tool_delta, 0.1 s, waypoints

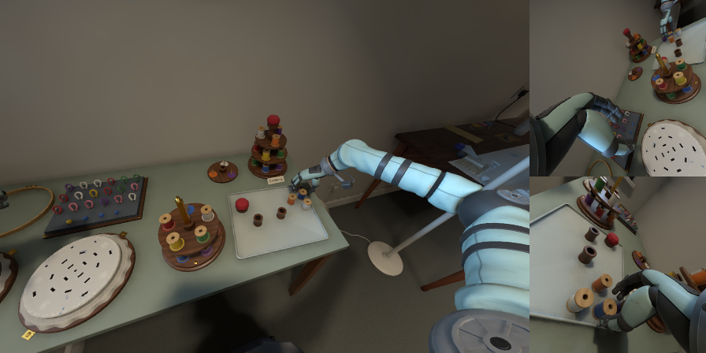R 180 471 411, 0 100 0, -98 0 19, 37, tips 12 14 105, 20 65 105, 5 64 105. L -390 247 134, 1 100 0, -27 0 -96, 39, tips 12 -13 104, 20 -65 105, 5 -65 105. Base. Head -20 31. Camera 519, 6 71 70, 100 -9 0

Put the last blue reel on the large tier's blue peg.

R500500512500500499490t500505500i500496500m500495500 L499500500500500500501t500500500i500499500m500500500 B500499500 E502500
